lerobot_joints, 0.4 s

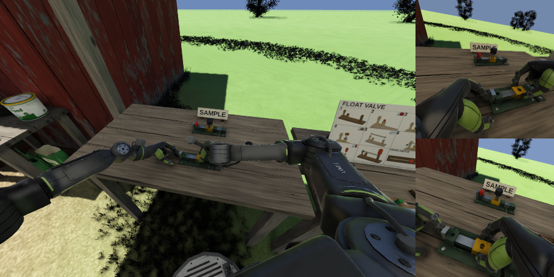R joints 64 45 -83 118 -155 78 -63, 505 -126 33, 22 36 -91, 86 -51 1, 26, tips 15 25 124, 24 65 125, 6 65 126, -10 43 56, -22 42 51. L joints 74 31 -95 75 127 -29 0, 542 -6 25, -34 -62 -71, -87 49 -1, 34, tips 15 -22 124, 23 -70 125, 6 -72 126, -10 -41 66, -21 -40 60. Torso joints 413. Base. Head -18 43. Camera 103 -25 537, 69 -23 -68, -31 -95 0
{"right_j1.pos": 64.0, "right_j2.pos": 44.9, "right_j3.pos": -82.9, "right_j4.pos": 118.2, "right_j5.pos": -155.1, "right_j6.pos": 77.9, "right_j7.pos": -63.2, "right_grip.pos": 27, "right_thumb_x.pos": 15.0, "right_thumb_y.pos": 24.5, "right_thumb_z.pos": 124.1, "right_index_x.pos": 23.6, "right_index_y.pos": 65.1, "right_index_z.pos": 125.4, "right_middle_x.pos": 6.0, "right_middle_y.pos": 65.4, "right_middle_z.pos": 125.6, "right_ring_x.pos": -10.2, "right_ring_y.pos": 43.0, "right_ring_z.pos": 55.5, "right_little_x.pos": -22.1, "right_little_y.pos": 42.1, "right_little_z.pos": 50.6, "left_j1.pos": 73.8, "left_j2.pos": 30.6, "left_j3.pos": -95.2, "left_j4.pos": 75.0, "left_j5.pos": 127.2, "left_j6.pos": -28.8, "left_j7.pos": -0.4, "left_grip.pos": 35, "left_thumb_x.pos": 14.6, "left_thumb_y.pos": -22.2, "left_thumb_z.pos": 124.3, "left_index_x.pos": 23.1, "left_index_y.pos": -70.2, "left_index_z.pos": 125.4, "left_middle_x.pos": 5.9, "left_middle_y.pos": -71.7, "left_middle_z.pos": 125.6, "left_ring_x.pos": -9.6, "left_ring_y.pos": -40.5, "left_ring_z.pos": 66.3, "left_little_x.pos": -21.1, "left_little_y.pos": -39.5, "left_little_z.pos": 59.5, "t1.pos": 412.7, "forward.pos": 0.0, "left.pos": 0.0, "turn_left.pos": 0.0, "pan.pos": -18.2, "tilt.pos": 43.0}

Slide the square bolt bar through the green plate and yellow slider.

{"right_j1.pos": 63.9, "right_j2.pos": 44.9, "right_j3.pos": -83.0, "right_j4.pos": 118.3, "right_j5.pos": -155.1, "right_j6.pos": 77.8, "right_j7.pos": -63.2, "right_grip.pos": 41, "right_thumb_x.pos": 15.0, "right_thumb_y.pos": 18.3, "right_thumb_z.pos": 124.2, "right_index_x.pos": 23.5, "right_index_y.pos": 73.7, "right_index_z.pos": 125.7, "right_middle_x.pos": 6.3, "right_middle_y.pos": 73.9, "right_middle_z.pos": 125.8, "right_ring_x.pos": -10.2, "right_ring_y.pos": 41.0, "right_ring_z.pos": 61.5, "right_little_x.pos": -21.1, "right_little_y.pos": 39.1, "right_little_z.pos": 53.6, "left_j1.pos": 73.7, "left_j2.pos": 30.5, "left_j3.pos": -95.2, "left_j4.pos": 75.3, "left_j5.pos": 127.2, "left_j6.pos": -28.9, "left_j7.pos": -0.5, "left_grip.pos": 36, "left_thumb_x.pos": 14.7, "left_thumb_y.pos": -22.3, "left_thumb_z.pos": 124.3, "left_index_x.pos": 25.1, "left_index_y.pos": -73.1, "left_index_z.pos": 125.5, "left_middle_x.pos": 5.8, "left_middle_y.pos": -71.6, "left_middle_z.pos": 125.6, "left_ring_x.pos": -9.7, "left_ring_y.pos": -40.5, "left_ring_z.pos": 66.5, "left_little_x.pos": -20.8, "left_little_y.pos": -39.5, "left_little_z.pos": 59.5, "t1.pos": 412.7, "forward.pos": 0.1, "left.pos": -0.1, "turn_left.pos": 0.0, "pan.pos": -18.2, "tilt.pos": 43.0}
